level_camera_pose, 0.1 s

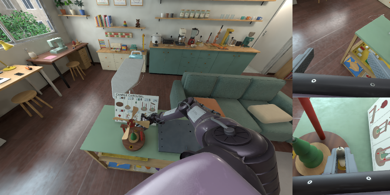R -82 787 453, -80 60 -4, -4 0 100, 13. L -411 527 -156, -45 56 70, 78 -13 61, 110. Base. Head -34 43. Camera 874, 1 69 73, 100 -1 0
R479697363420560496496500600013 L397632211455556570578487561110 B500500500 E500500

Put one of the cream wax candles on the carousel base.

R479697363420560496496500600000 E501500
